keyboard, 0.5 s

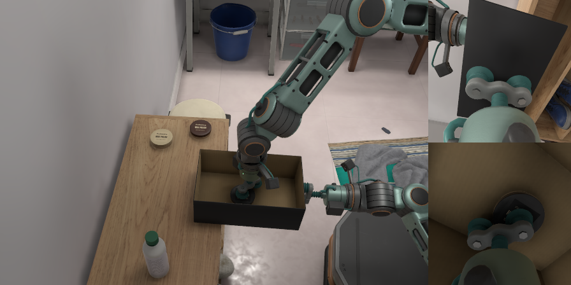R 87 848 600, 1 100 -1, -73 0 -68, 40. L 208 829 572, -100 -2 8, -2 100 0, 0. Camera 1419, 0 75 66, 100 0 0

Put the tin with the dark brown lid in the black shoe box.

R> a8 r78 w17
